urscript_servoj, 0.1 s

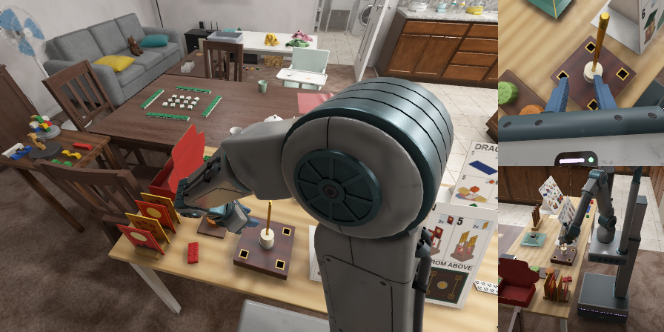R joints -49 17 13 125 -45 62 138, 346 245 188, 42 -44 -80, -72 -69 0, 36. Torso joints 509. Base. Camera 3 169 725, 70 16 -69, 23 -97 0
servoj([-0.8603, 0.2897, 0.2220, 2.1757, -0.7889, 1.0783, 2.4165])
rq_move(172)
set_torso([0.509])
set_base([0.000, 0.000, 0.0000])

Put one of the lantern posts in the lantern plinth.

servoj([-0.7547, 0.2197, 0.2249, 2.0867, -0.7179, 1.0384, 2.0966])
set_base([0.000, 0.000, 0.0001])
